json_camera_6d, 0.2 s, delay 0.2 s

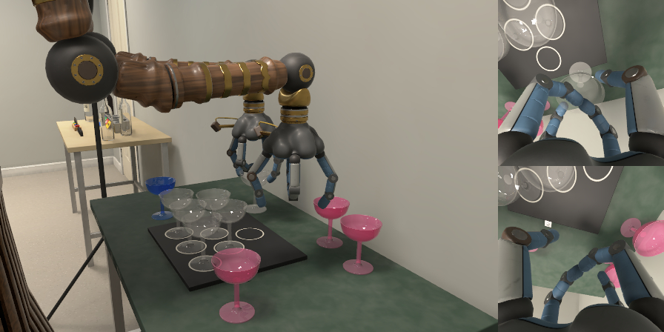R 97 78 930, 0 97 25, 100 1 -4, 115, tips 0 -68 179, 8 0 149, 0 67 179, -8 0 148. L 16 22 1201, 1 96 26, -82 -14 55, 84, tips 0 50 179, 8 0 148, 0 -54 180, -8 0 149. Base. Camera 486, -1 -97 -26
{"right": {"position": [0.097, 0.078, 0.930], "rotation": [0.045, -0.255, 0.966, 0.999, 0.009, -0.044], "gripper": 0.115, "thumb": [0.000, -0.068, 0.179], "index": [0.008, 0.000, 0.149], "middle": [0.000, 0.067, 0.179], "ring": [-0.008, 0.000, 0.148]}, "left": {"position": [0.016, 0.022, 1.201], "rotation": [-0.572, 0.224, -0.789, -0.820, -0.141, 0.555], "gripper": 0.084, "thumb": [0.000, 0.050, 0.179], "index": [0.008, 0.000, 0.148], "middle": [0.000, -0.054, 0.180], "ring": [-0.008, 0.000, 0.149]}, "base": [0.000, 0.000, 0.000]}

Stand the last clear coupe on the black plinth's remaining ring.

{"right": {"position": [0.198, 0.079, 0.929], "rotation": [0.045, -0.256, 0.966, 0.999, 0.002, -0.046], "gripper": 0.115, "thumb": [0.000, -0.067, 0.179], "index": [0.000, 0.000, 0.142], "middle": [0.000, 0.068, 0.179], "ring": [-0.002, 0.000, 0.143]}, "left": {"position": [0.007, 0.043, 1.127], "rotation": [-0.760, 0.173, -0.627, -0.650, -0.191, 0.735], "gripper": 0.069, "thumb": [0.000, 0.038, 0.175], "index": [0.002, 0.000, 0.142], "middle": [0.000, -0.039, 0.176], "ring": [0.000, 0.000, 0.142]}, "base": [0.000, 0.000, 0.000]}
